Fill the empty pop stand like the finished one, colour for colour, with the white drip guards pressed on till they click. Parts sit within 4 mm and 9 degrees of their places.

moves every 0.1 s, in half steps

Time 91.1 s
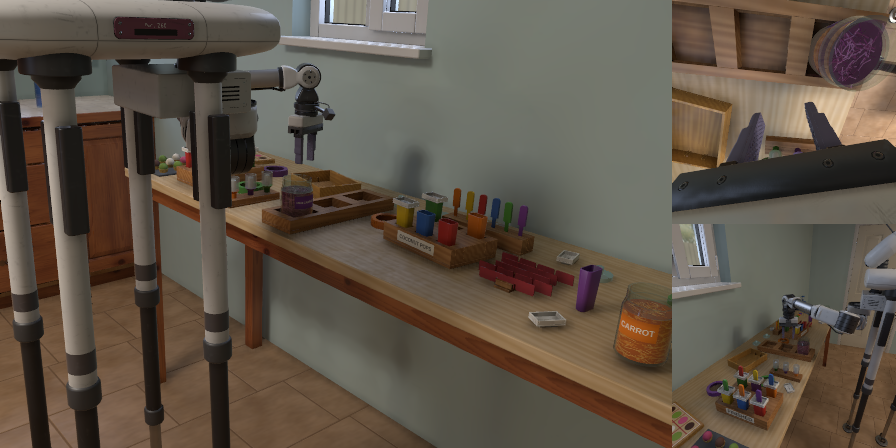C518 R480596694500600500454500411050e394548666

R392500552499486502500
R392500552502484501500
R393500550502484501500
R393500550500486500500
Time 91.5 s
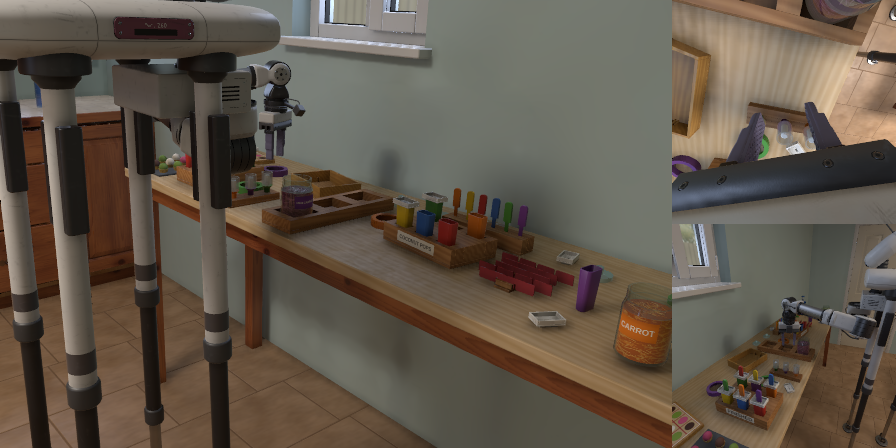C518 R458596704500600500463500407050e382551657

R393500550500486500500
R392500552500486500500
R392500552502484501500
R393506550501484503500
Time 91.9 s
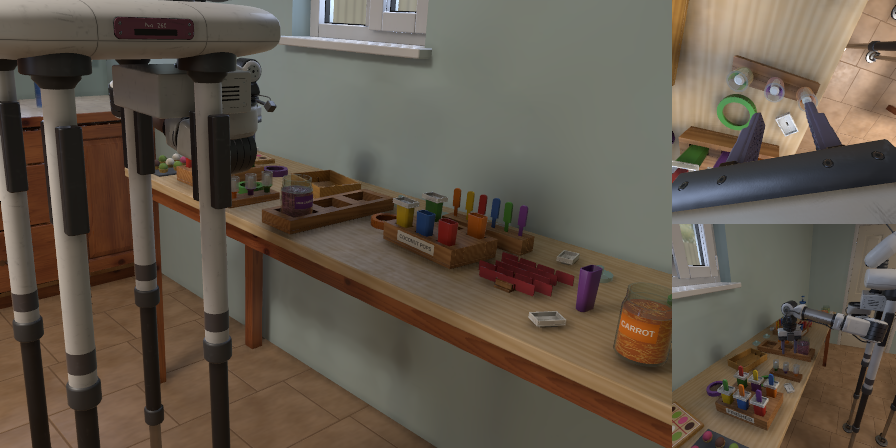C518 R439596713501600500471500404050e375553649

R398524548501482503500
R407546544500482500500
R428574534500482500500
R454594522502482501500
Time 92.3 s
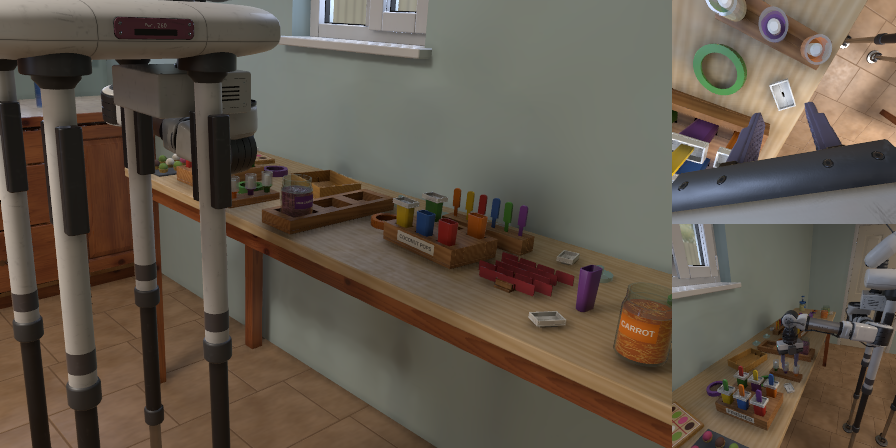C518 R418605723500600499485499401050e371557646

R478592509502486501500
R492574503502490501500
R500542500
R502516501500498500500
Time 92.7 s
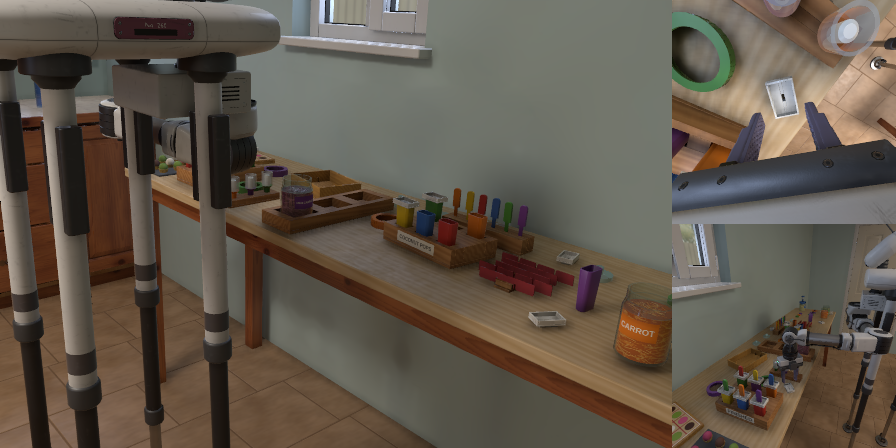C518 R415620725500600500493500400050e370565646

hold
hold
R501518498
R503536499500502500500
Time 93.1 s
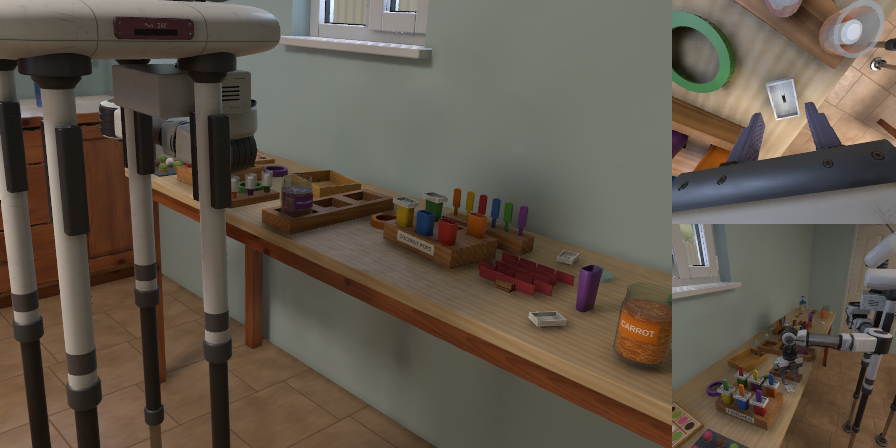C518 R415621725500600500493500400050e370565646

R503550499
R502548501e499530502
R500542500e500528500
R498532499
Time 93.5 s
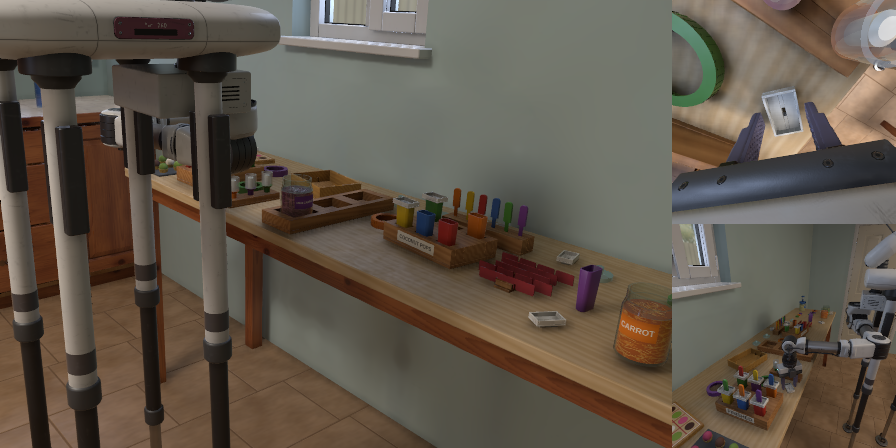C518 R416631725500600500492500400050e370571646

R498518499
R500506500
hold
R502500501500500500478
R500500500
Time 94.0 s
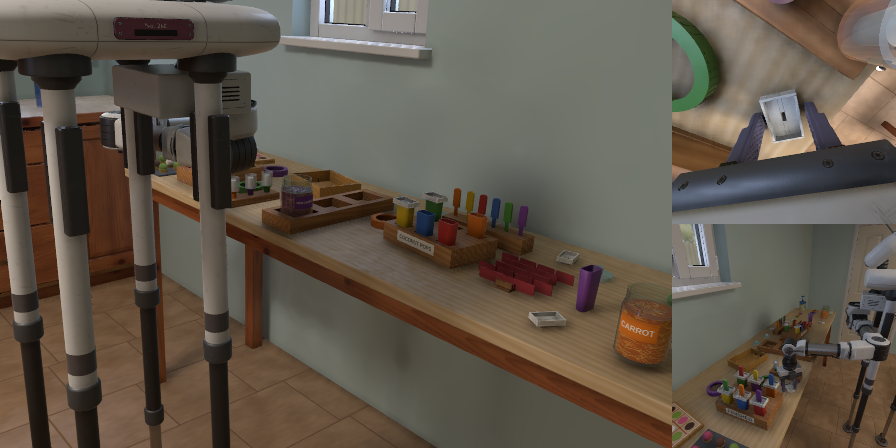C518 R416633725500600500492500400050e370572646

hold
hold
hold
hold
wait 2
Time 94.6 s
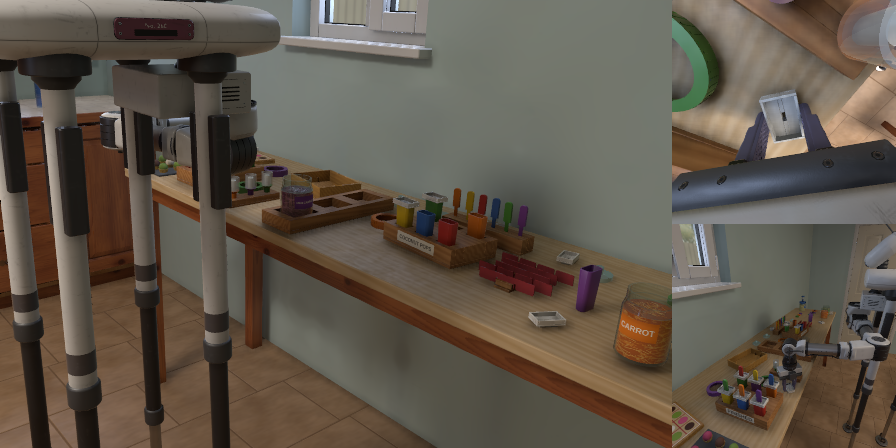C518 R416633725500600500492500400037e370572646

R500468500500502500500
R500432500500504500500
R502402501500508500500
R502392501500510500500
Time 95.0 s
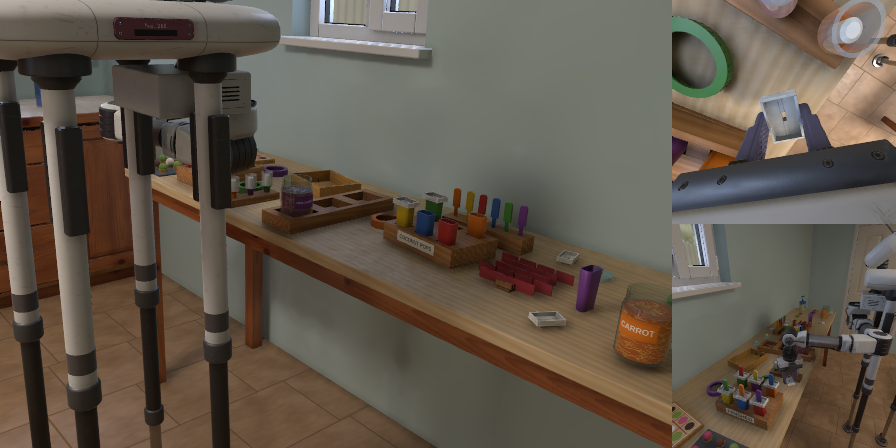C518 R416622725500600500490500401037e370566646

R505386498500514500500
R512386493500514500500
R531396477499516502500
R552412463499516502500e511442496
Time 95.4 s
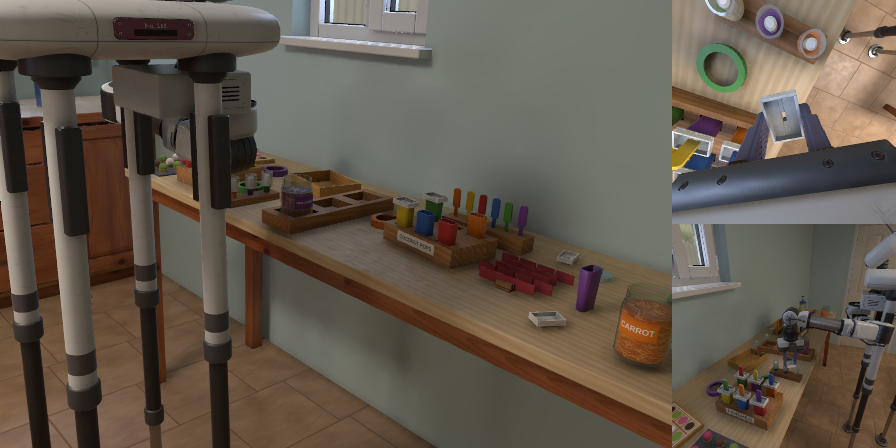C518 R420597722499600500478500402037e372555646

R572442448498516499500e509442491
R585468439498516499500e509456495
R592488434498514499500
R597498434498514499500
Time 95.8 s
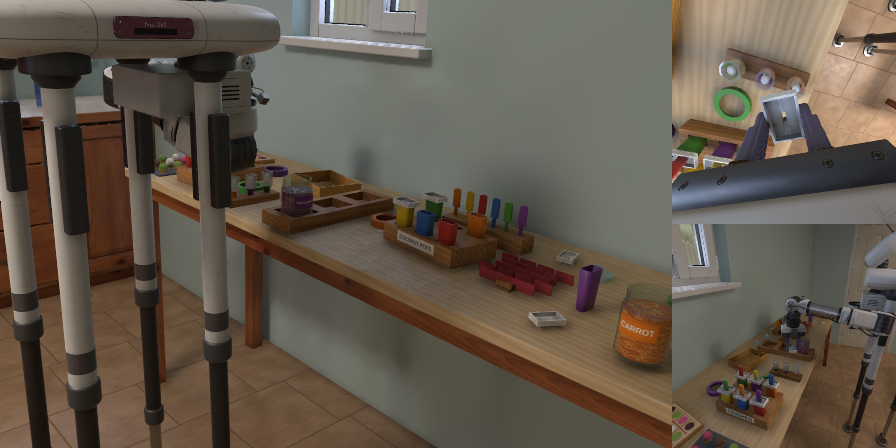C518 R437591709499600500468500405037e374545645

R596502431498514499500
R596502431500514500500
R595500433500512500500
R595500433499512497500
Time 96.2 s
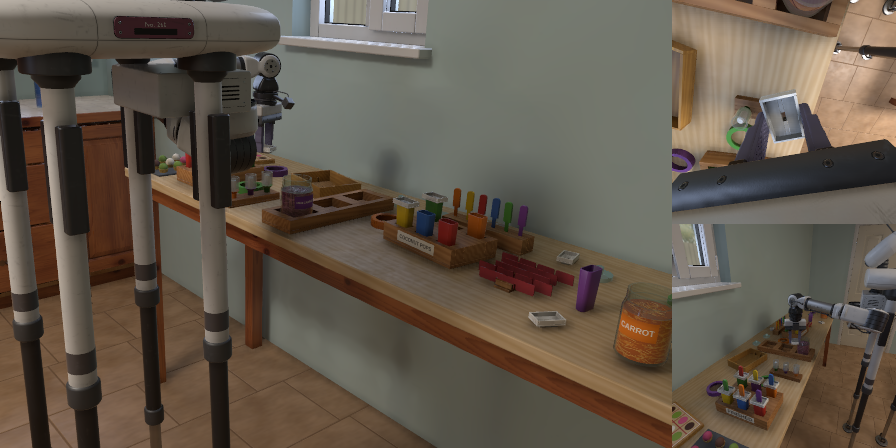C518 R456591696499600500459500409037e378543649

R595500433499512497500e537498538
R595502433498514499500e545500544
R595500433500514500500e555492547
R595500433500514500500
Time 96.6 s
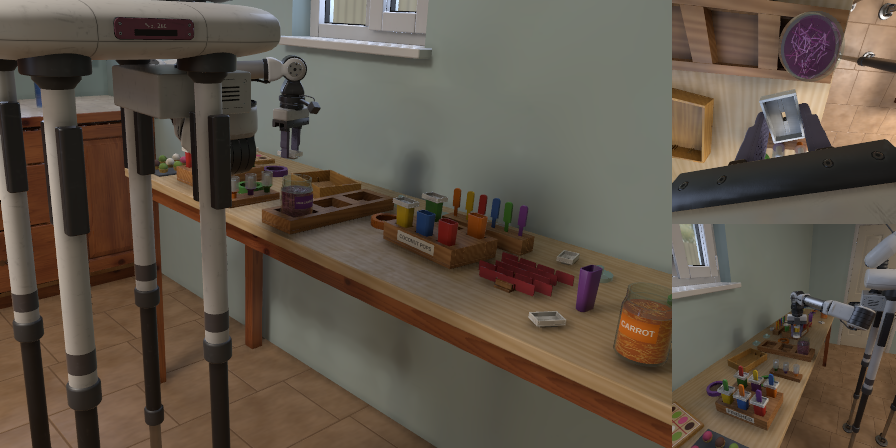C518 R475591682499600500451500413037e387542658

R595500433500512500500
R595502433498512499500
R595502433498512499500
R595500433499514497500e587494545
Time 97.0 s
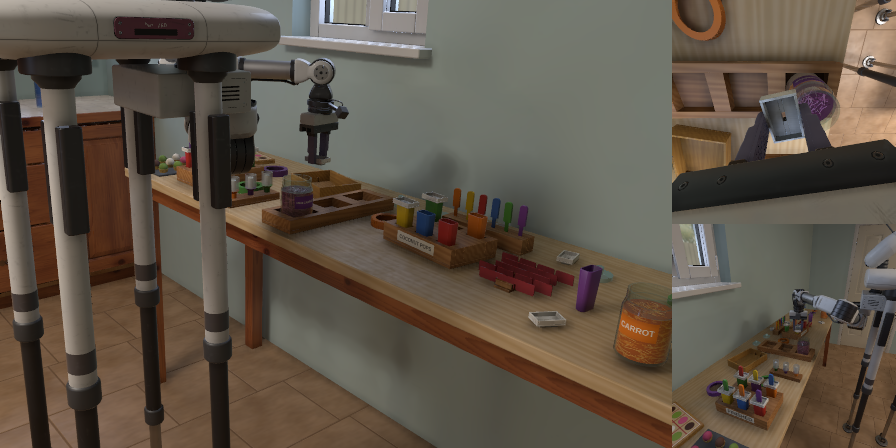C518 R495591668499600500443499418037e402538667

R595498433501514498500e597496543
R595500433500514500500e603496539
R594500435500512500500e614514540
R595500433500512500500e617518535
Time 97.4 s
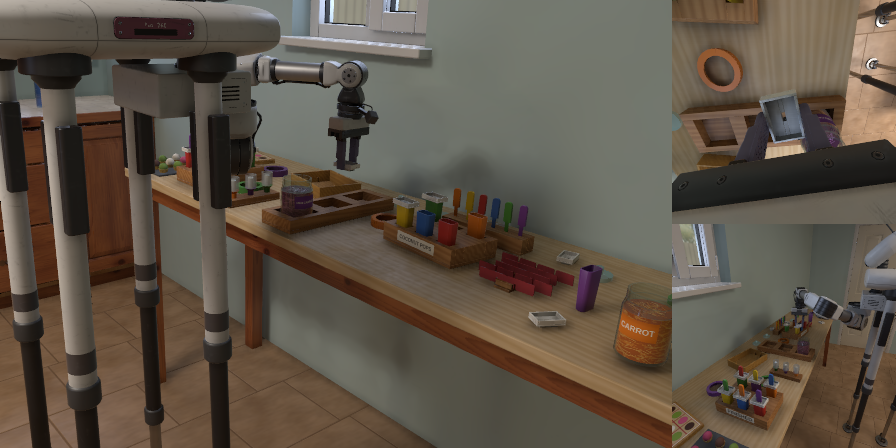C518 R514591654499600500436499423037e423538675

R595500433501514498500
R597500434501514498500
R595500433501514498500
R595500433498512499500
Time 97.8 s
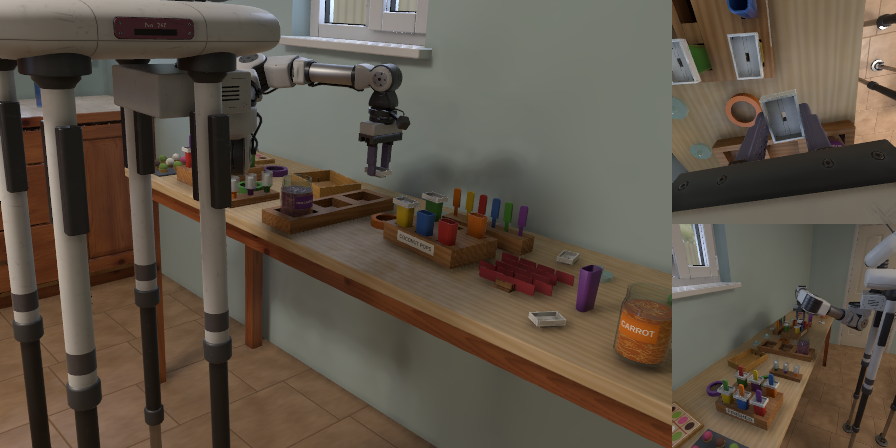C518 R533591641499600500429500430037e447537678

R594500435498512499500e619514489
R596502436501514498500e621528486
R594510435501516498500e615528478
R589518437501516498500
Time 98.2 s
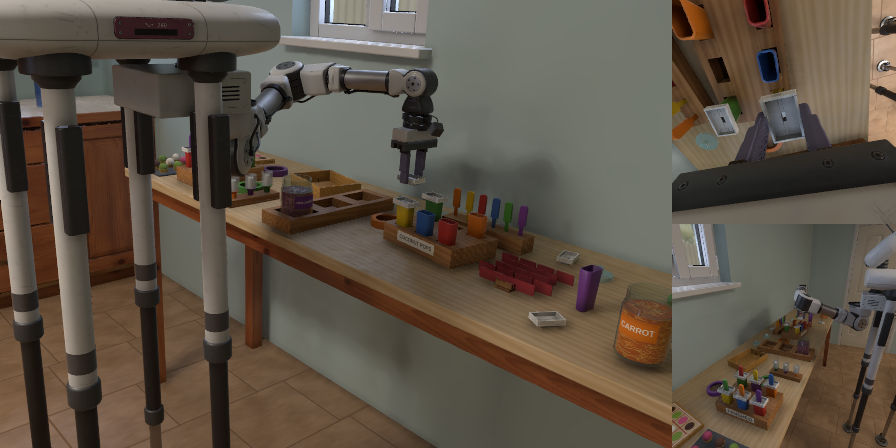C518 R550592629499600500423500436037e472541674

R566532452500514500500
R544542470501510498500
R520532487
hold
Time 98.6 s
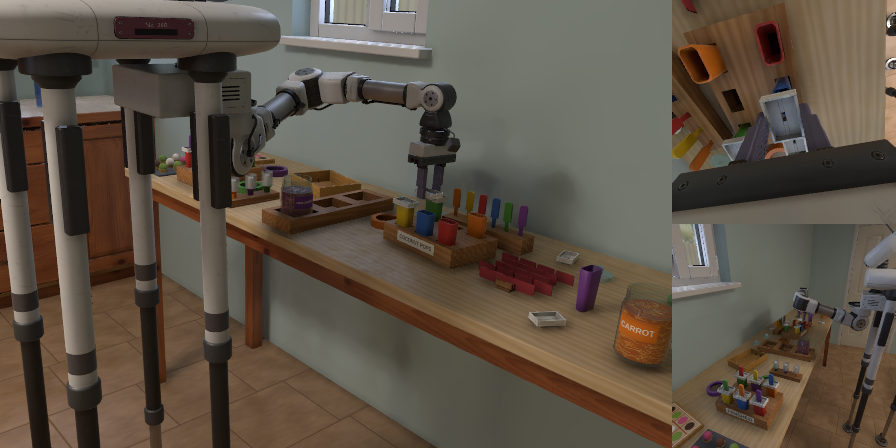C518 R560599621500600500419500442037e484544670

hold
hold
hold
R499522502
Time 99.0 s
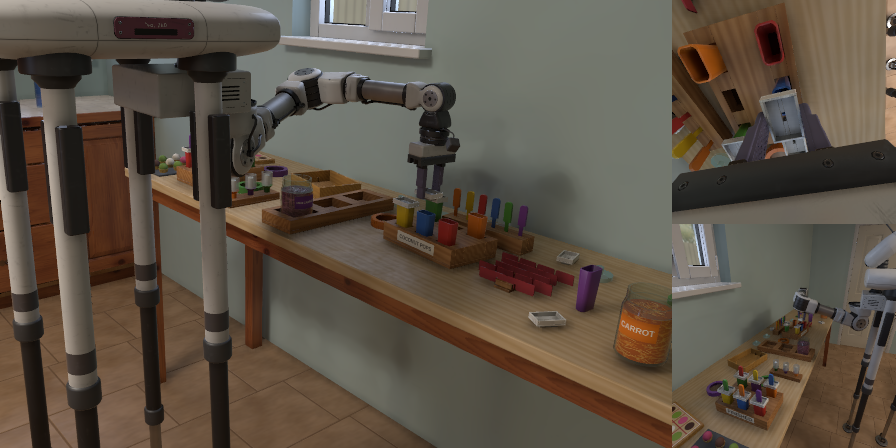C518 R560599622500600500419500441037e483544670

R499542502
R499548502
R499538502
R498530499
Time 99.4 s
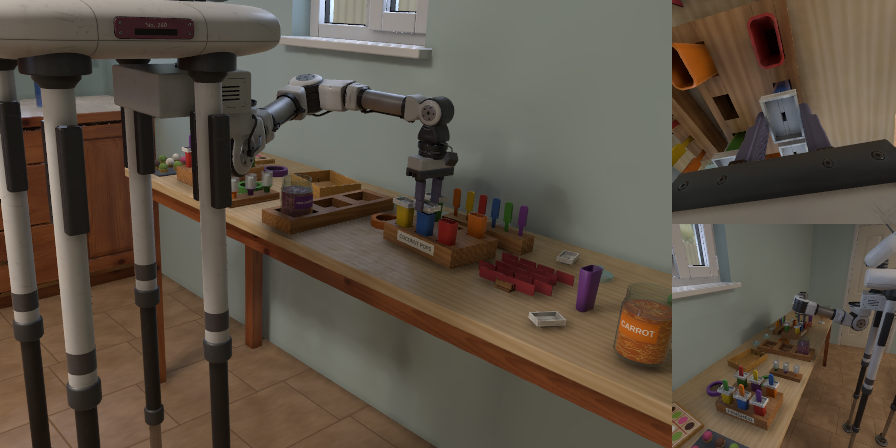C518 R560608622500600500419500441037e484548671

R498528499
R500526500
R499528502
R499530502499500502500
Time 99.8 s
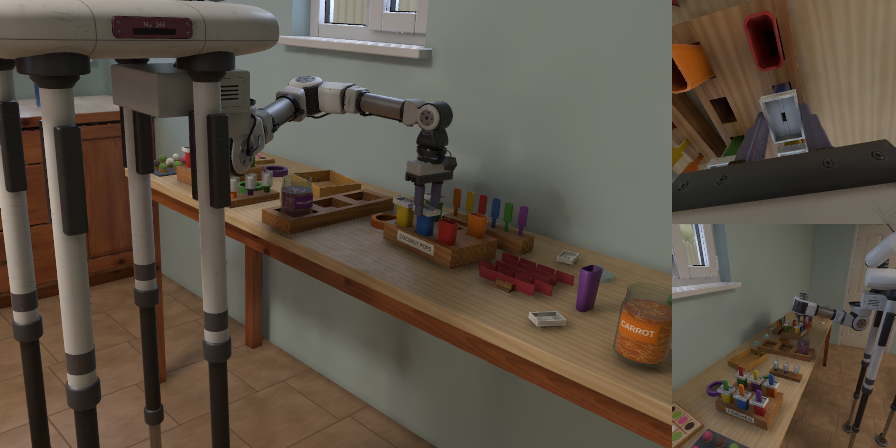C518 R560610622501600500419501441038e484549672

R499522502
R499498502
R500472500
R500452500
